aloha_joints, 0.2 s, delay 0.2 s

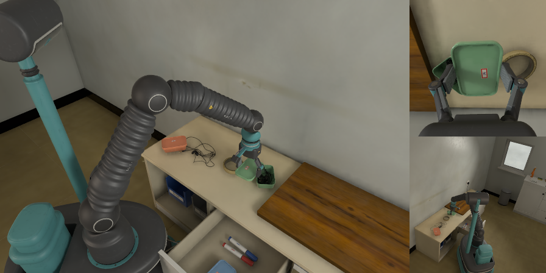R joints -24 28 99 0 53 -25, 567 231 468, -1 0 -100, -76 65 1, 77. Torso joints 89. Camera 399 -596 1282, 0 79 -61, 100 -4 -4
[-0.426, 0.480, 1.737, 0.005, 0.929, -0.436, 0.80, 0.089]

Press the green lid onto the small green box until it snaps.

[-0.401, 0.543, 1.629, 0.000, 0.968, -0.766, 0.74, 0.089]
